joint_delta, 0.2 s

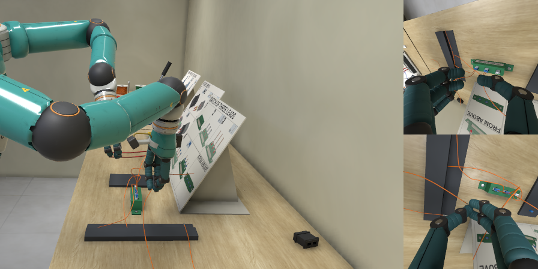R joints 76 44 -49 88 80 -94 -53, 516 -108 95, -6 19 -98, -30 93 19, 0, tips 0 -4 145, 12 5 147, -12 2 147. L joints 108 57 -97 125 71 -40 2, 419 0 128, 21 -49 -85, 19 87 -45, 20, tips 0 19 130, 12 -18 130, -12 -18 131. Torso joints 451. Base. Camera 421 -1020 435, 21 95 -22, 98 -19 9

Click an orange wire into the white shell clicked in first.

R482501554538554498686501t500509496i500492497m500492497 L429569558564382555631499t500500500i500500500m500499500 B500500500
